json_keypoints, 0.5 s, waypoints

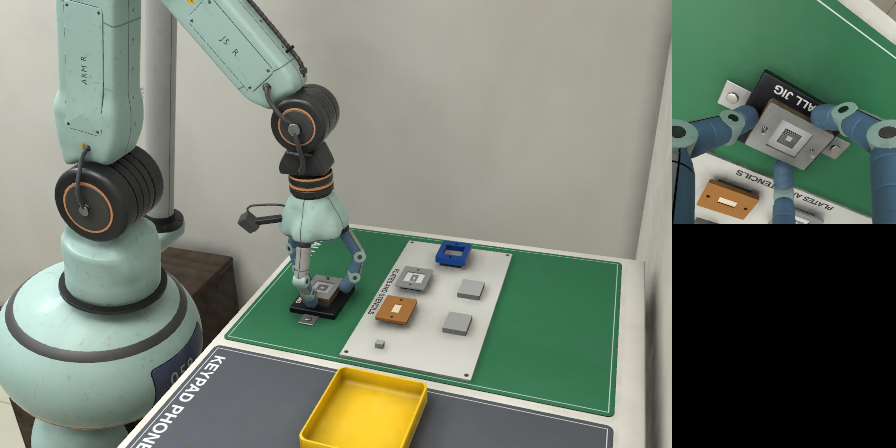R 281 17 29, 1 0 -100, 2 100 0, 50, tips 0 -31 146, 28 16 146, -31 18 147. Camera 622 -768 552, -33 83 -45, 94 34 -5
{"arm": {"points": [279.9, 17.4, 148.7, 280.5, -17.5, 28.7, 281.5, 52.5, 28.7], "thumb": [0.0, -31.2, 146.3], "index": [27.9, 16.1, 146.5], "middle": [-31.0, 17.7, 146.7]}}

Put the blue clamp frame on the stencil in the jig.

{"arm": {"points": [279.9, 17.5, 154.3, 280.4, -23.9, 34.3, 281.7, 59.0, 34.4], "thumb": [0.0, -39.1, 146.3], "index": [34.4, 19.8, 146.5], "middle": [-34.1, 20.1, 146.7]}}
